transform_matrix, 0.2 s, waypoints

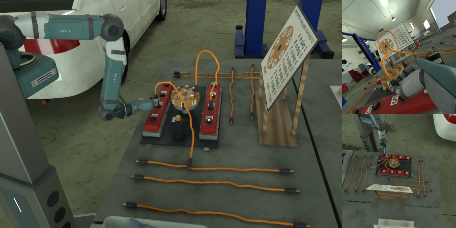R 444 -308 959, 97 -10 -24, -7 -99 12, 3, tips 15 34 124, 16 58 125, 7 45 63. Base. Camera -604 -921 1660, 74 39 -55, 42 -91 -7
matrix: 0.246 -0.075 0.966 0.444 0.103 -0.989 -0.103 -0.308 0.964 0.124 -0.236 0.959; gripper: 0.003; thumb: 0.015 0.034 0.124; index: 0.016 0.058 0.125; middle: 0.007 0.045 0.063
base: 0.000 0.000 0.000

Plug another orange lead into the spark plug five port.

matrix: 0.236 -0.084 0.968 0.446 0.032 -0.995 -0.094 -0.309 0.971 0.053 -0.232 0.956; gripper: 0.000; thumb: 0.019 0.065 0.110; index: 0.022 0.027 0.108
